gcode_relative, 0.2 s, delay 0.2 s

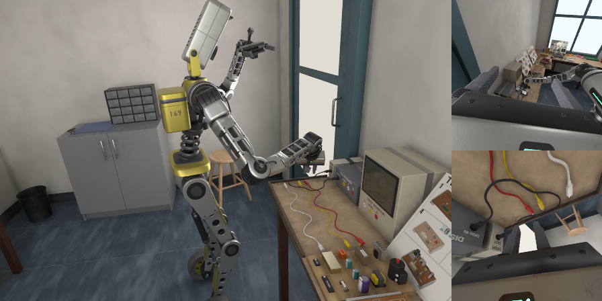R 469 -213 82, 23 45 -86, -89 45 -1, 28. L 390 101 588, 10 -99 -12, -98 -8 -16, 110. Base. Camera -144 -1227 666, 21 90 -37, 96 -26 -9

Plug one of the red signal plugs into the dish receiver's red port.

T1 G91 G1 X1.1 Y2.6 Z-8.2 A0.1 B-0.1 C1.9 S27.7
